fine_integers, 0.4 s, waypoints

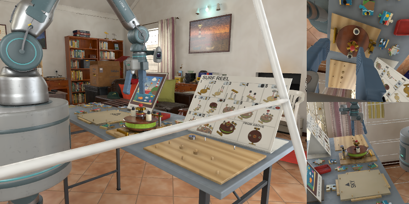R 496 -27 993, 6 1 -100, 100 8 6, 70. Base. Camera -56 -884 1111, 58 80 -16, 81 -59 1
49632,-2711,99267,21060,22776,728,7000,0,0,0

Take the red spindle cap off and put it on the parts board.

49705,-3787,96425,21057,22777,728,3000,13,18,0
